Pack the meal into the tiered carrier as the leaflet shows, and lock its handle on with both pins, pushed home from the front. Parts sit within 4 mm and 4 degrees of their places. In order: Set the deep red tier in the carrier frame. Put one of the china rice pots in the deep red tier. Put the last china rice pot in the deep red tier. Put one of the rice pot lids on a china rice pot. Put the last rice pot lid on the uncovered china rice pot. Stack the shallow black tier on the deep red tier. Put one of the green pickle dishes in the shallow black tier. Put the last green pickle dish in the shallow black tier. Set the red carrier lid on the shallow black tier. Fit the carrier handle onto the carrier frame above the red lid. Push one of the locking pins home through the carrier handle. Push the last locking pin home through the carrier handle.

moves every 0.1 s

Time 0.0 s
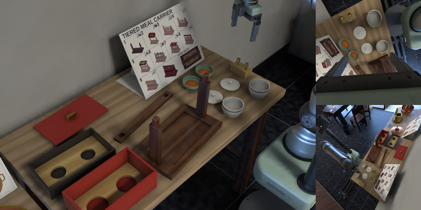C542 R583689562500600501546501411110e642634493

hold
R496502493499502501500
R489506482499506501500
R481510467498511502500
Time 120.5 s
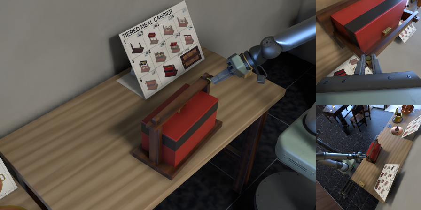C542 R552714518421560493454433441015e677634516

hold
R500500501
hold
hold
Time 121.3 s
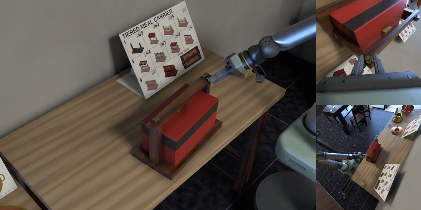C542 R551714518421560493454433441025e677634517

hold
hold
R506498498
R512495496
R515493499499501500500
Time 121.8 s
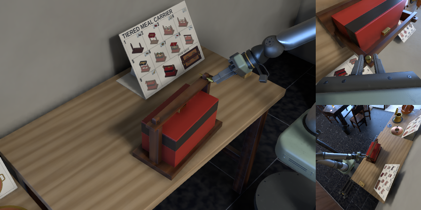C542 R554712517421560493454433442025e680635515

R515493506496503500500
R519490520491506499500
R522487536487510499500
R525490546483513499500
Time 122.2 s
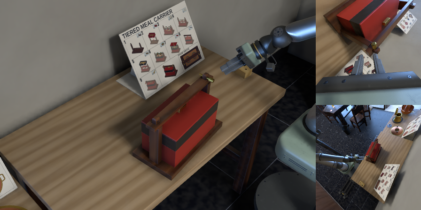C542 R563707529420560493448426458025e689636511

R526494550479514499509
R525498549478516498500
R523502546478517498500
R520505542477517498500
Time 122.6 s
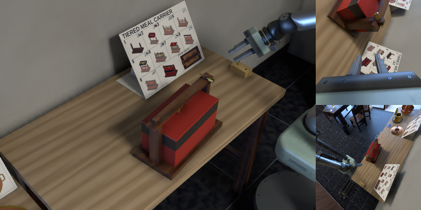C542 R574707550420559492440420499034e691637510

R518507540477517498500
R516508537478517498500
R516510535478516499500
R516512534477516499500
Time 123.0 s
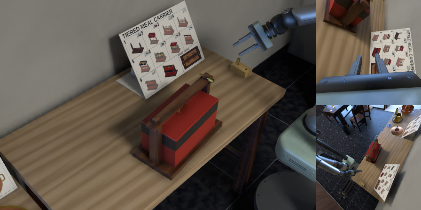C542 R581711566419559491444429542034e685635513

R515513534477517498500
R514515534478517498500
R515517534478517498500
R515520535478517498500
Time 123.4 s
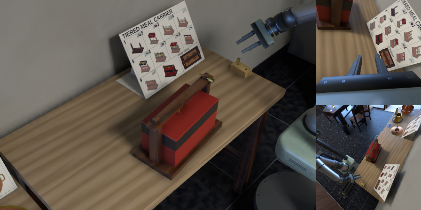C542 R588718581419558492457452576034e676634520

R515523537478517499500
R516528540478517499500
R516532541478517499500
R515538541479516499500
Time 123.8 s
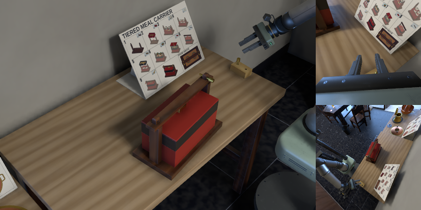C542 R594731599418557493479482596034e661636535

R513540538482514499500
R509534527487510499500
R505523516493506499500
R502511507497503500500
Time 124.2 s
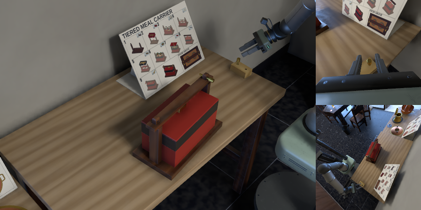C542 R598744610418557494492500600034e650643552

R500504502499501500500
hold
hold
R498505499
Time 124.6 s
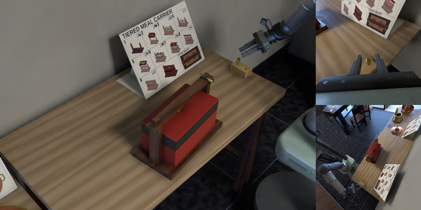C542 R598744610418557494492500600034e649644553

R497511499
R495516499
R495517499
R496513500
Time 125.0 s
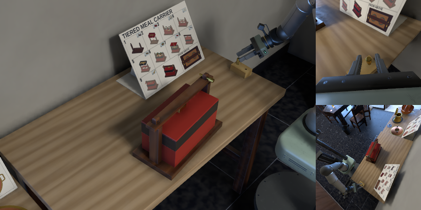C542 R595751609418557494492500600034e646646557

R498508500
R499504500
hold
hold
R500500500500500500466
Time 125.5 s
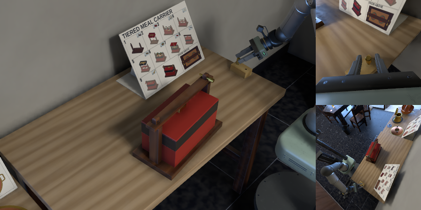C542 R595753609418557494492500600034e645647558

hold
hold
hold
hold
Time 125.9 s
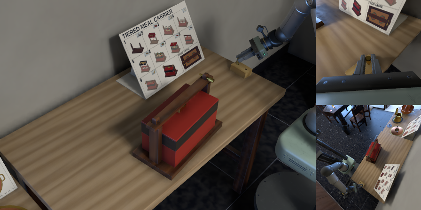C542 R595753609418557494492500600015e645647558

hold
R500493500
R500486500
R499480499
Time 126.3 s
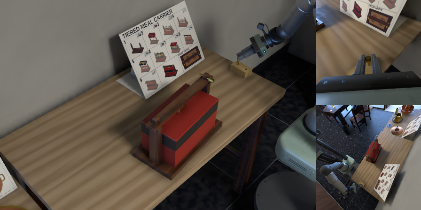C542 R595749609418557494492500600015e646646556

R496476498
R486475489
R474475480
R464474471503498499500
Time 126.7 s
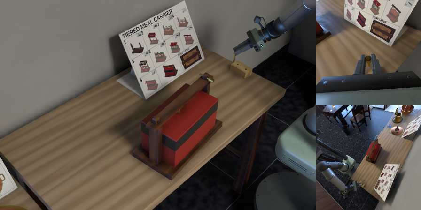C542 R587738603419558494492499600015e651641546

R459472466506496499500
R458471463509494499500
R459472462511493499500
R459472460512491499500
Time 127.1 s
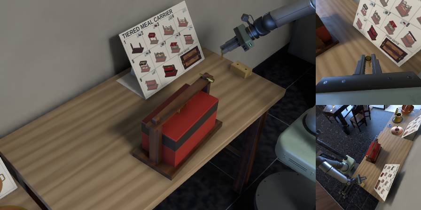C542 R569725586420560495482485597015e658636533

R459473459513490499500
R460474459515489499500
R461475457516488499500
R462475455517486499500
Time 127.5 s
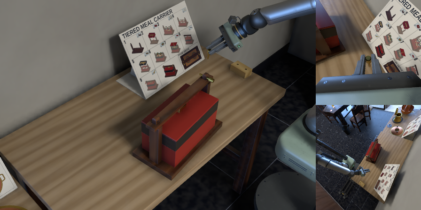C542 R551714567422563495465464586015e662635525

R463476454519485499500
R465478452520484500500
R466479451520483501500
R468480449521482501500
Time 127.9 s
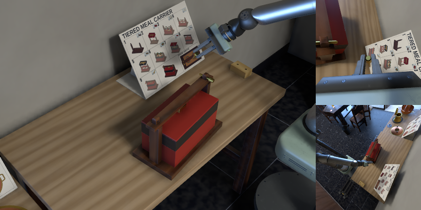C542 R536704546423564495446441560015e662635522

R469482447522481501500
R472484446522481501500
R475486445522481501500
R478488443522481502500
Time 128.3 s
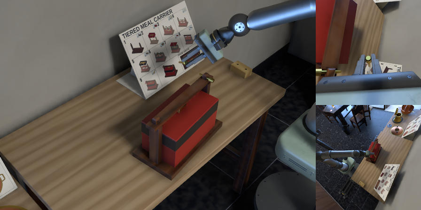C542 R524697521424564495436426519015e657635520

R481492441520482503500
R486496440519483503500
R489501439519484503500
R493506438518485503500
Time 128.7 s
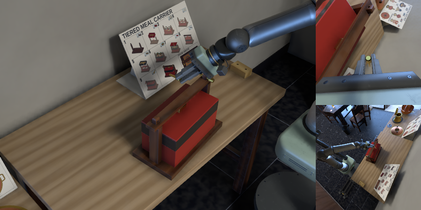C542 R518697494422563494439423481015e651637516

R496511437516486503500
R499517439515487503500e487505476
R500521441514488502500
R497525443512490502500
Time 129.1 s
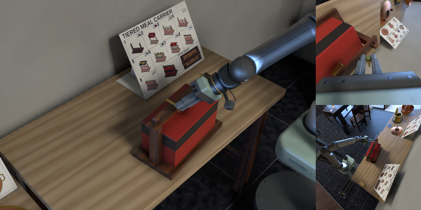C542 R518705467421561493449428453015e645639506

R493527449511491502500
R491523461508493501500
R491515476505496501500
R495508489
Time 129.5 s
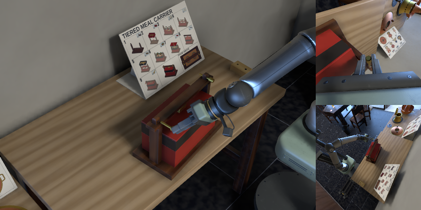C542 R515714452421561492454433441015e637644495

R499503496501499500500
hold
hold
R499499501
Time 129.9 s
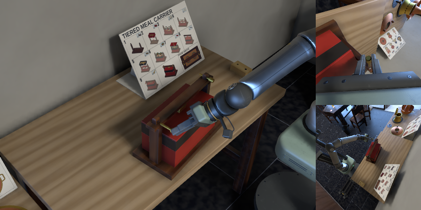C542 R515714452421561492455433441015e636645494

R496499503499500500500
R493499506
R490499508
R489500509
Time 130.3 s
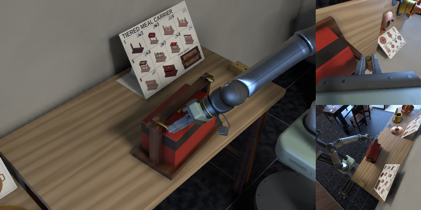C542 R511713455421561492454433441015e634645496

R489500509
R489500509
R490500508
R492500507
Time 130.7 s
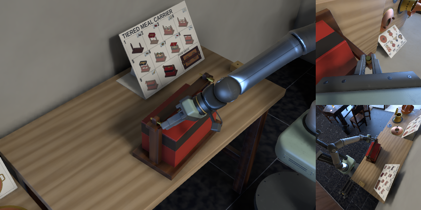C542 R506714459421561492454433441015e631646497

R495499504
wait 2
R500500500
hold
R500500500500500500510
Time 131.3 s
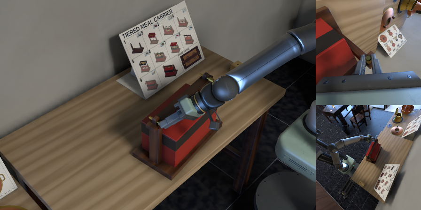C542 R505713459421561492455433441015e630647498

hold
hold
hold
hold
R504498499
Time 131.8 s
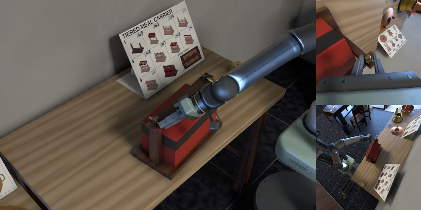C542 R505713459421561492455433441025e630647498

R510496497
R516494494
R519492492500500500540
R522487487500500500540
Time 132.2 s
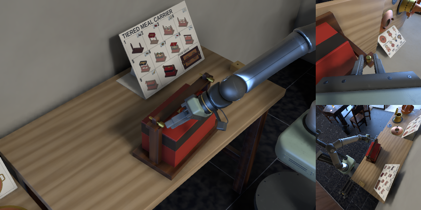C542 R512711457421561491455433441035e635644498

R523482482500500499535
R523479478
R522478477
R518482481
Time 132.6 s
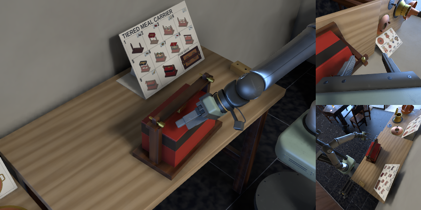C542 R522702448421561491454433441070e642641498

R512488487
R506494494
hold
hold
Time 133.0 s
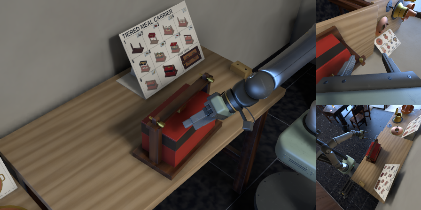C542 R525699445421561491454433441070e645640499

hold
hold
hold
hold
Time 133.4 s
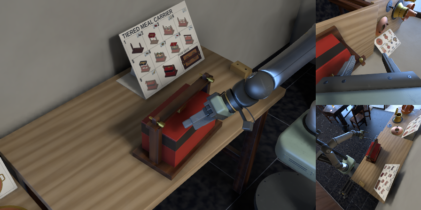C542 R525699445421561491454433441070e645640499

hold
hold
hold
hold
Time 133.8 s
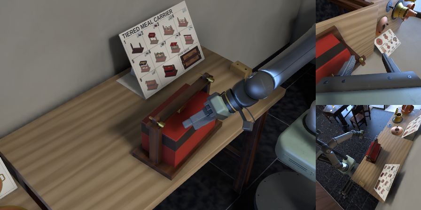C542 R525699445421561491454433441070e644640499

done
